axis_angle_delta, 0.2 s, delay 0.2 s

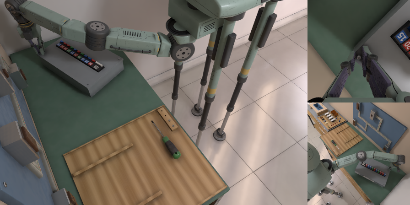R 760 -427 96, 0 1 -100, -89 45 0, 15. Base. Camera 792 680 923, -32 -51 -80, -84 54 -1

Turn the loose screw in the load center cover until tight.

position: 0.6 0.0 0.0; rotation: 0.00 0.00 1.00 53.5
base: 0.0 0.0 0.0
